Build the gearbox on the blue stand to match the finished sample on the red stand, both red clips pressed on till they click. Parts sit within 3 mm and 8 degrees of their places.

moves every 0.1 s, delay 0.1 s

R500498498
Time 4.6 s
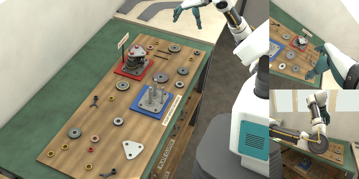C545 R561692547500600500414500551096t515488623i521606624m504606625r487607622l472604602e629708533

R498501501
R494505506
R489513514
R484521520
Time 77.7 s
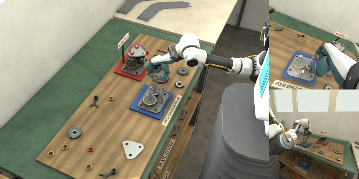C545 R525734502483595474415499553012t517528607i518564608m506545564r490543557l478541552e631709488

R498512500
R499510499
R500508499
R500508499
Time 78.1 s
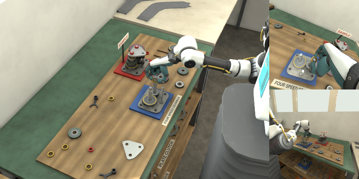C545 R525739502486595473415502552012t517528607i518563608m506545564r490543557l478541552e630710486

R500508499
R500510499t500502498l501500500
R499515499i501495498
R499521499
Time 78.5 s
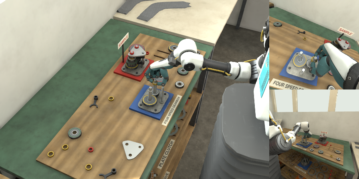C545 R525744502486595473415502552012t517528607i518563608m506545564r490543557l478541552e630711484

R499524499
R500523499
R499517499
R499510499
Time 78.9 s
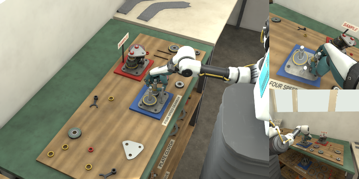C545 R525753502486595473415502552012t518528606i518563608m506545564r490543557l478541552e630713479

hold
R500500499
hold
hold
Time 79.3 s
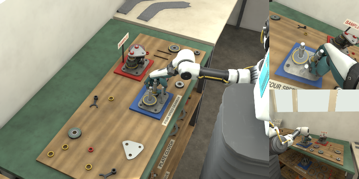C545 R525755502486595473415502552012t518528606i518563608m506545564r490543557l478541552e629713479

hold
Rt500501499i500498499
Rt500501500i500499500
Rt500498500i500502500
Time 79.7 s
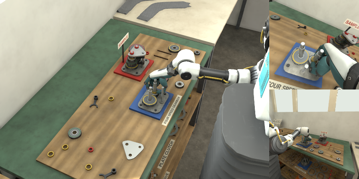C545 R525755502486595473415502552012t518528606i518564608m506545564r490543557l478541552e629713479

Rt500495500i500504500
Rt499493501i499507499m500499503r500500502l500500502
Rt499496500m500499506r500498504l501498503
Rt499500500m500499507r500500504l501497503
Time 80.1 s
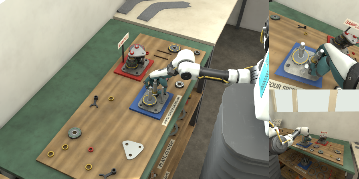C545 R525755502486595473415502552021t517522607i517570607m506544567r490542559l478541554e629713479

Rm500500506r500498505l500499503
R499495500m500500504r500499505l500500502
R499488499l500500502
R499476499
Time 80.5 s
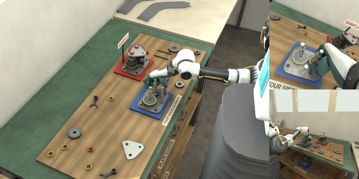C545 R525753502486595473415502552020t516523607i517571607m506543573r490540565l478539557e629713480

R500465499m500500501l501500502
R499455502500501500500
R497449507500502500500
R491459520500505500500l500500501
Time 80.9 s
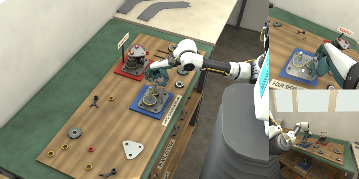C545 R524737504485595473415502553020t516523607i517571607m506543574r490541566l479539559e630709488

R484482537500510500500
R480504550500515500500
R479515554500516500500
R481517548500514500500
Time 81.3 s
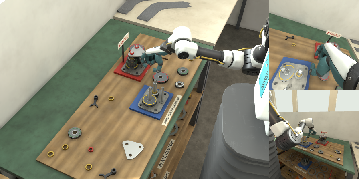C545 R517735522481595476426502567020t516523607i517571607m506543574r490541566l479539559e622705497

R484515538501511501500
R490510524501508501500
R496504510
R499500501501501500500
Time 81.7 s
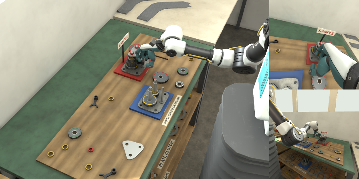C545 R513740534478595478434502575020t516523607i517571607m506543574r490541566l479539559e615705498

hold
hold
hold
B500500505
B500500515
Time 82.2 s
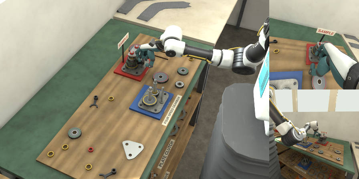C545 R513740534478595479434501575020t516523607i517571607m506543574r490541566l479539559e615705497

B500500527
R500499499 B500500537
B500500546
B500500555
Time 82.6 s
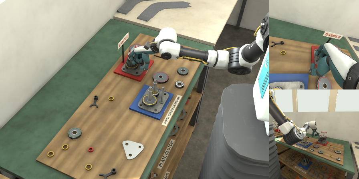C545 R502740525480595477428501569020t516523607i517571607m506543574r490541566l479539559e606705497

B500500564
B500500571
B500500576
B500500580
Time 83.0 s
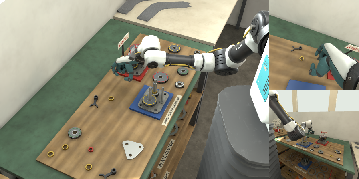C545 R482740503484595474416501555020t516523607i517571607m506543574r490541566l479539559e588705495

B500500582
B500500584
B500500583
B500500580
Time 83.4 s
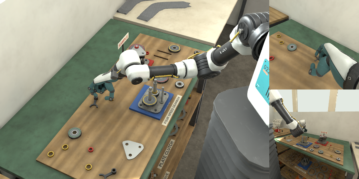C545 R463740470491595471406501533020t516523607i517571607m506543574r490541566l479539559e568705487

B500500577
B500500571
B500500565
B500500557
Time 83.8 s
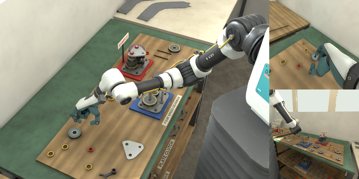C545 R453740436498595470401501512020t516523607i517571607m506543574r490541566l479539559e552705476

B500500548
B500500538
B500500527
R501498500 B500500517
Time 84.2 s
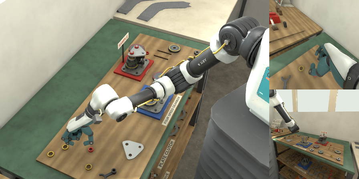C545 R451740416502595470400501499020t516523607i517571607m506543574r490541566l479539559e545705469

hold
hold
hold
hold
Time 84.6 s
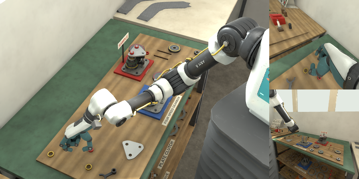C545 R450740413502595469400501497020t516523607i517571607m506543574r490541566l479539559e544705469

hold
R494501502500502500500
R486505506500504500500
R474510510500508500500
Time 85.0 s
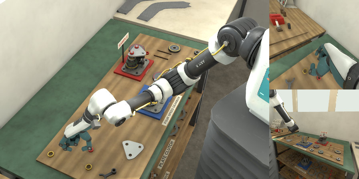C545 R448741414502595469400501499020t516523607i517571607m506543574r490541566l479539559e543705468

R465514514500511501500
R457520517500513501500
R453525519500514501500
R457525517500513501500
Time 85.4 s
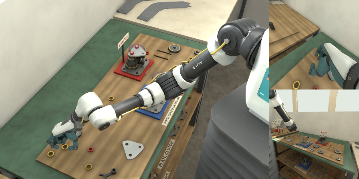C545 R431750421496595469401501516020t516523607i517571607m506543574r490541566l479539559e534703458

R465522515501511502500
R476516510501508502500
R486510506501505501500
R494503503500503501500
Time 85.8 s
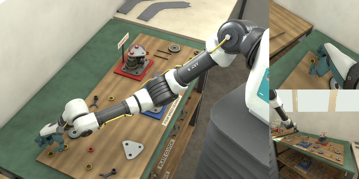C545 R419758426492595470404500527020t516523607i517571607m506543574r490541566l479539559e526699448

hold
hold
hold
hold
hold
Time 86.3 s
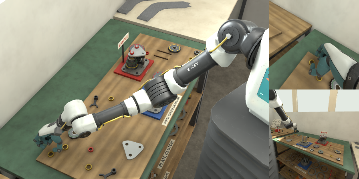C545 R419758426491595470404500528020t516523607i517571607m506543574r490541566l479539559e526698447

hold
R502497499
hold
R502497500
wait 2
R502503499
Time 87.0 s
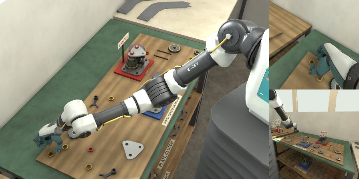C545 R419758426491595470404500528020t516523607i517571607m506543574r490541566l479539559e526699447

R503508499501500500500
R503513499
R502514499
R502512500500500500500
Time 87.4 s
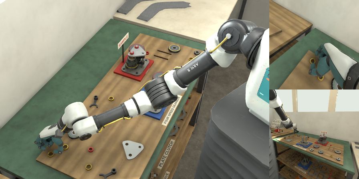C545 R419762426491595471404500528020t516523607i517571607m506543574r490541566l479539559e525698444

R502509500
R501505500
R501503500
hold
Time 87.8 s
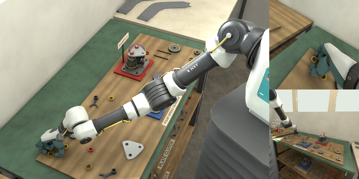C545 R419766426491595471404500528020t516523607i517571607m506543574r490541566l479539559e524697442

hold
hold
Rt501506500i501495501
Ri500498500
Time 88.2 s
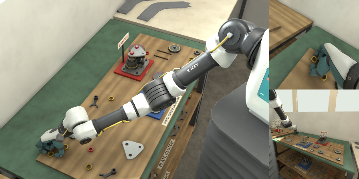C545 R419766426491595471404500528019t517523606i517570608m506543574r490541566l479539559e524697442

Rt500504499i500497499m500500499r500500499l500500499
Rt500506498i501495498m500500497r500500497l501500497
Rt500507497i501493497
Rt500507498i501494498m500500497r500500497l501501497
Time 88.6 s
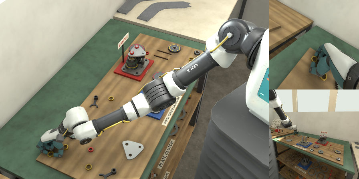C545 R419767426491595471404500528011t517529605i518566606m506543572r490540563l479539557e524697442

Rt500504499i500497499m500500497r500500497l501501498
Rt500501500i500499500m500500497l500500498
Rm500500497r500500497l500500498
Rt500502500i500497500m500500497l500500498
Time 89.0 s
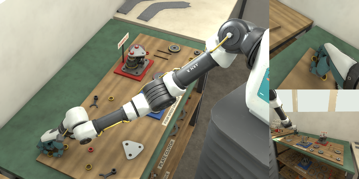C545 R419767426491595471404500528011t517530605i518566607m506543568r490540560l479540554e524697442

Rm500500497r500501498l500501498
Rt500503500r500501498
Ri500496499m500501498l500501499
Rt501504499r500501499
Rt501505499i501495498m500501498r500501499l500501499
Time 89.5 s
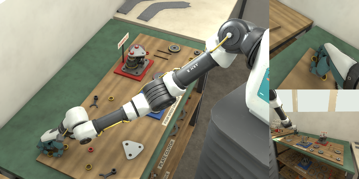C545 R419766426491595471404500528011t518530606i517565607m506545564r490542557l478541552e524697442

Rt501506498i501494498
Rt500507498i501493497r499501499
Ri501492497
Rt501508497r500501499
R502498499
R502495499
R502491499t500507498i501493497
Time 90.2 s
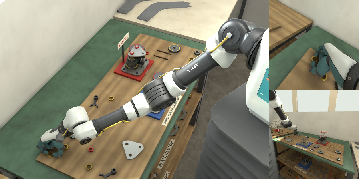C545 R419766426491595471404500528011t518530606i517565607m506545563r490543556l478542551e524698443

R501483500t500504499i501496498
R502477501500499500500t500503499
R505469501500495500500
R511466502500490500500m500500501
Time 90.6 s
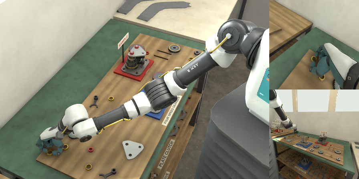C545 R420760426492595471404500527011t517530606i518565607m506545563r490543556l478542551e527699448

R521471502500480500500
R530479503500471500500t500505498
R535485504499466500500t501506498i501495498m500500499
R535486503499465500500t501507498i501494498
